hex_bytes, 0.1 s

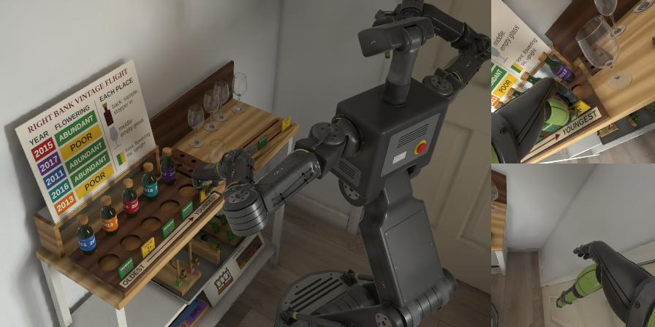R 500 924 1742, 0 100 0, -35 0 94, 96, tips 15 -12 123, 21 106 124, 4 106 125, -13 107 122, -28 104 102. L -78 1192 1274, -13 99 2, 82 12 -55, 1, tips 14 -39 124, 24 -55 125, 6 -55 125, -10 -43 56, -22 -42 51. Base. Camera 1256, 3 65 76, 100 -4 0

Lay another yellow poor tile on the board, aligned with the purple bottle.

8008008008008008000008008008008008008008008008008008008008008008007F37FF80B80682E7FAFED800800800800800800800800800800800800800800800800800800
